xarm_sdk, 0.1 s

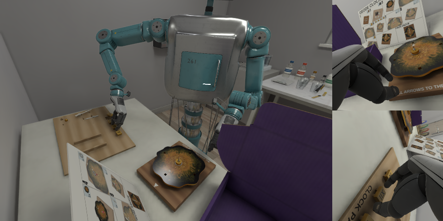R 398 -357 831, 35 -29 -89, 64 77 0, 22, tips 15 21 125, 15 72 126, 6 43 74. L 473 95 877, 21 -30 -93, -96 12 -25, 5, tips 15 -32 124, 16 -61 125, 6 -44 75. Base. Camera 953 16 1288, -85 -18 -50, -24 97 5
right.set_servo_cartesian([397.6, -357.2, 831.0, -180.0, 27.2, 140.1])
right.set_gripper_position(194)
right.move_thumb(15.0, 20.9, 124.6)
right.move_index(15.3, 72.2, 125.7)
right.move_middle(6.0, 43.5, 73.9)
left.set_servo_cartesian([473.2, 94.5, 877.4, -164.8, -15.1, -101.5])
left.set_gripper_position(46)
left.move_thumb(14.7, -32.3, 124.0)
left.move_index(15.5, -61.3, 124.9)
left.move_middle(6.2, -43.7, 74.5)
base.move(0.0, 0.0, 0.0)

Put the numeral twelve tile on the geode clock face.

right.set_servo_cartesian([397.7, -357.6, 829.2, -180.0, 27.2, 140.1])
right.set_gripper_position(192)
right.move_thumb(15.3, 21.6, 124.7)
right.move_index(15.2, 72.3, 125.6)
right.move_middle(5.9, 43.5, 74.0)
left.set_servo_cartesian([473.2, 94.6, 877.4, -164.8, -15.1, -101.5])
left.set_gripper_position(49)
left.move_thumb(14.7, -32.0, 124.1)
left.move_index(15.3, -61.8, 124.9)
left.move_middle(6.2, -43.5, 74.5)
base.move(0.0, -0.1, 0.0)
